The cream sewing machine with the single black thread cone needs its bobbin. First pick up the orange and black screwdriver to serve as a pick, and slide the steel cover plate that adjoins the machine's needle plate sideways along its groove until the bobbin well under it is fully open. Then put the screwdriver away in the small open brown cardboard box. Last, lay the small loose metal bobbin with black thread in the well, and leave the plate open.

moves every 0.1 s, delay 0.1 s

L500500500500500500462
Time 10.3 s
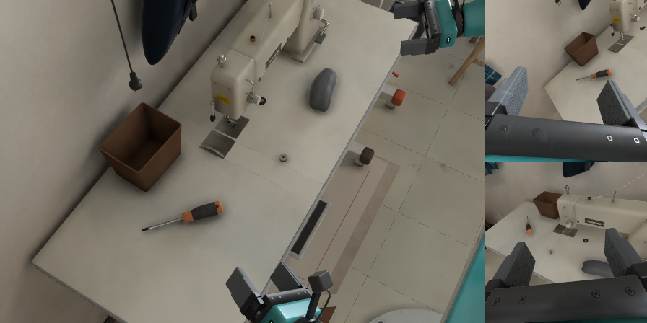C559 R585714460402519501500494600094 L503709322448515584570565531094

L499502502498501500500
L498505505495503500500
L496509510491505500500
L494513513488507499500
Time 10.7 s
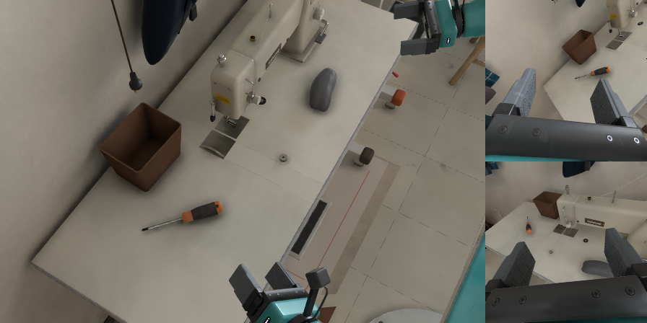C559 R585714460402519502500494600094 L503711323451519585570566526070

L492516517484510499500
L491519519480512499500
L490520519480511499500
L490519519481511500500
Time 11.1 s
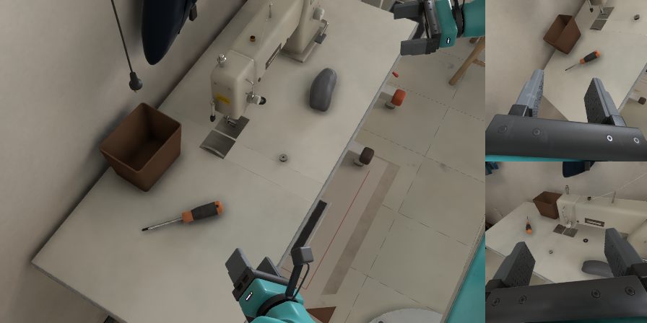C559 R585714460402519502501494600094 L499718331464541584573568497056

L491518518482510500500
L491519519482510500500
L491519519482509500500
L490522522482509501500
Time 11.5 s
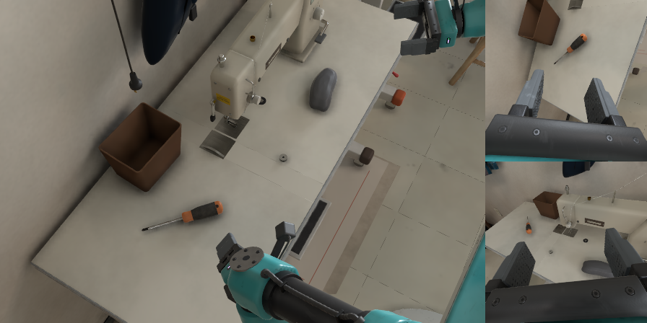C559 R585714460402519502501494600094 L495726339477562575570564468056

L490524524482509502500
L489528528482510502500
L489530532482510503500
L488534535482509504500
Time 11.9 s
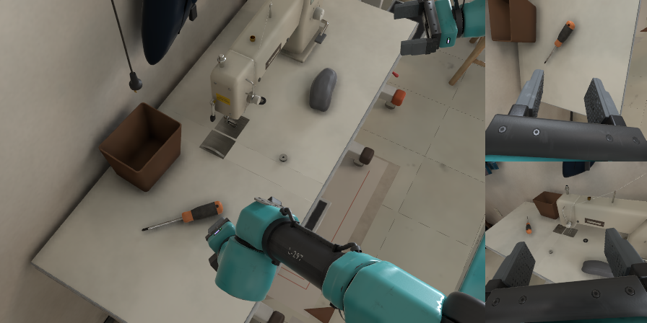C559 R585714460402519502501494600094 L490737350484579559562554443056

L489536536483508504500
L488537536483508504500
L487537537483509505500
L487537537483509505500
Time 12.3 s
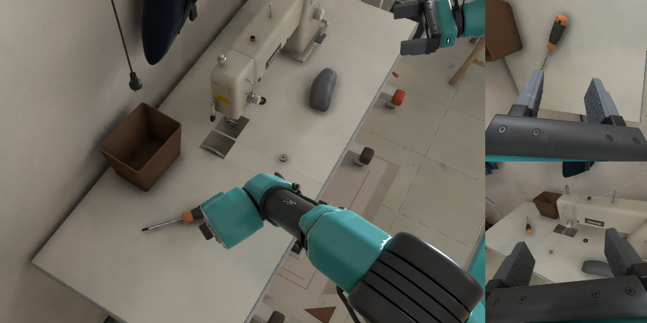C559 R585714460402519502501494600094 L485752366485591539550541424056

L487537537483509505500
L487536536484509505500
L486536536484509505500
L488533530486507504500
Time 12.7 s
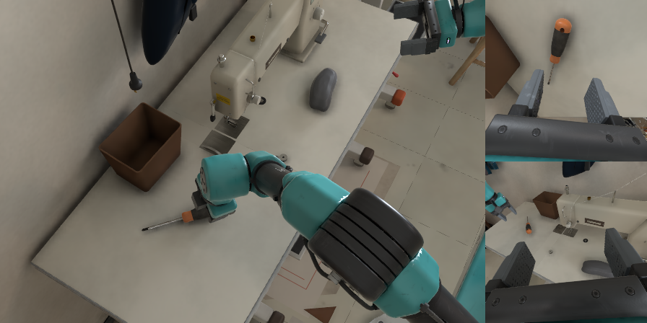C559 R585714460402519502501494600094 L480767383482597518536524410056

L490531525488506503500
L493529515492504502500
L497529508496502501500
L499526502498501501500
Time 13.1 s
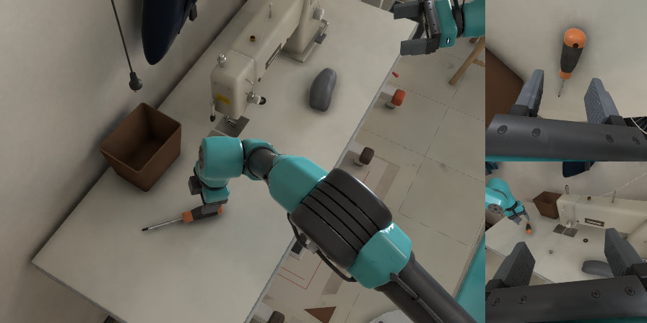C559 R585714460402519502501494600094 L476780393479598505528511405056

L500520500
L500513499
hold
L500501500
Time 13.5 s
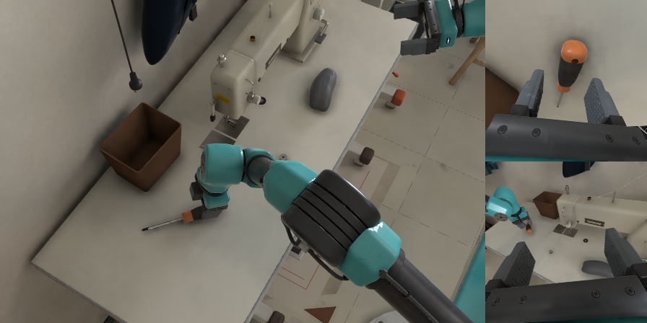C559 R585714460402519502500494600094 L476787393478597504527510404056

hold
hold
L500505500
L501512500
L501517499
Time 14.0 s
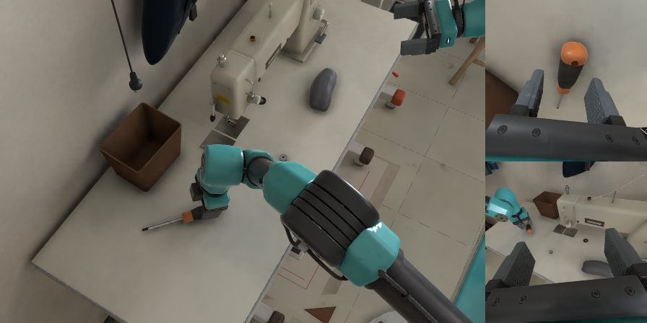C559 R585714460402519502500494600094 L476789393478597504527510404056

L501517499
L500513500
L500508500
L500505500
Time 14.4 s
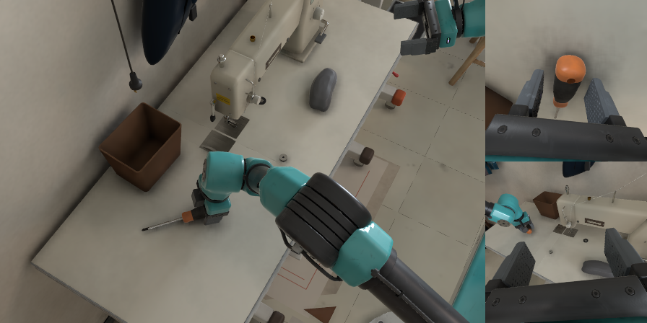C559 R585714460402519502500494600094 L476795393478597504527510404056

L500503500
L500502500
hold
hold
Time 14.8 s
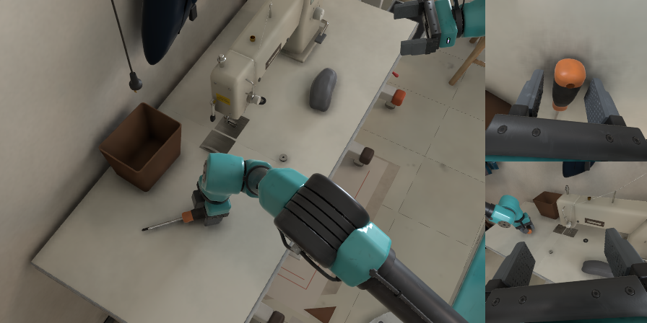C559 R585714460402519502500494600094 L476796393478597504527510404056

L500500500500500500460
L500500500500500500460
L500500500500500500460
L500500500500500500460
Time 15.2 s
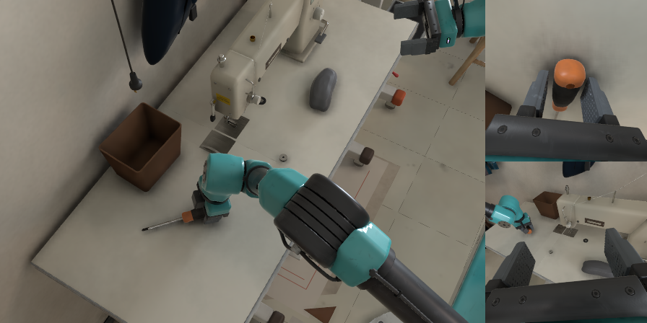C559 R585714460402519502500494600094 L476796393478597504527510404041

L500500500500500500464
hold
hold
L500496500
L500488500
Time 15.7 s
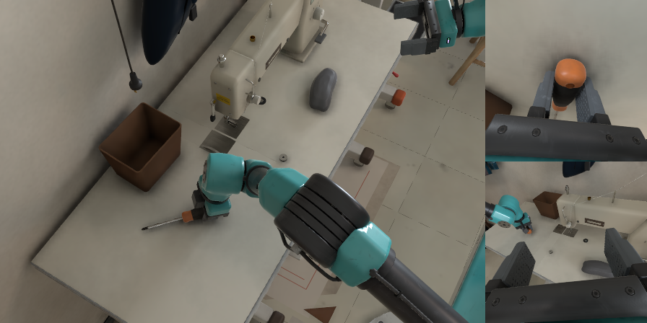C559 R585714460402519502500494600094 L476796393478597504527510404031

L500480500500502500500
L500476500498505501500
L501480500495513503500
L503489499491522505500
